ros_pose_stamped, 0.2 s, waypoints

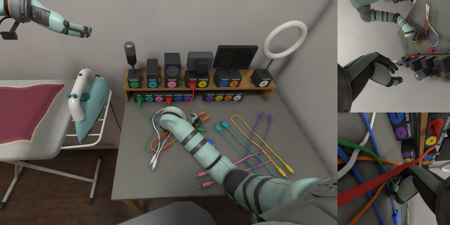R 434 -290 0, -34 -39 -86, 67 -74 7, 0, tips 14 30 90, 16 45 91, 6 37 60. L 636 47 380, 53 -66 -53, 78 63 0, 20, tips 13 -23 105, 18 -55 105, 4 -56 105. Base. Head -19 46. Camera 120 -26 606, 57 -22 -79, -32 -95 3
right_pose: {position: {x: 0.4339, y: -0.2903, z: 0.0003}, orientation: {x: 0.903, y: 0.335, z: -0.237, w: 0.127}}
right_gripper: {position: 0.0000}
right_thumb: {thumb_x: 0.0137, thumb_y: 0.0305, thumb_z: 0.0898}
right_index: {index_x: 0.0159, index_y: 0.0446, index_z: 0.0908}
right_middle: {middle_x: 0.0056, middle_y: 0.0369, middle_z: 0.0600}
left_pose: {position: {x: 0.6364, y: 0.0473, z: 0.3804}, orientation: {x: 0.378, y: 0.789, z: -0.209, w: 0.436}}
left_gripper: {position: 0.0201}
left_thumb: {thumb_x: 0.0129, thumb_y: -0.0230, thumb_z: 0.1047}
left_index: {index_x: 0.0177, index_y: -0.0555, index_z: 0.1053}
left_middle: {middle_x: 0.0036, middle_y: -0.0558, middle_z: 0.1054}
base: {forward: 0.0000, left: 0.0000, turn_left: 0.000}
head: {pan: -0.332, tilt: 0.811}

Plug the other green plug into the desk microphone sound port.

right_pose: {position: {x: 0.4340, y: -0.2899, z: 0.0067}, orientation: {x: 0.903, y: 0.336, z: -0.237, w: 0.127}}
right_gripper: {position: 0.0003}
right_thumb: {thumb_x: 0.0153, thumb_y: 0.0351, thumb_z: 0.0878}
right_index: {index_x: 0.0166, index_y: 0.0401, index_z: 0.0888}
right_middle: {middle_x: 0.0055, middle_y: 0.0368, middle_z: 0.0583}
left_pose: {position: {x: 0.6371, y: 0.0472, z: 0.3801}, orientation: {x: 0.378, y: 0.790, z: -0.208, w: 0.436}}
left_gripper: {position: 0.0203}
left_thumb: {thumb_x: 0.0128, thumb_y: -0.0227, thumb_z: 0.1048}
left_index: {index_x: 0.0177, index_y: -0.0555, index_z: 0.1055}
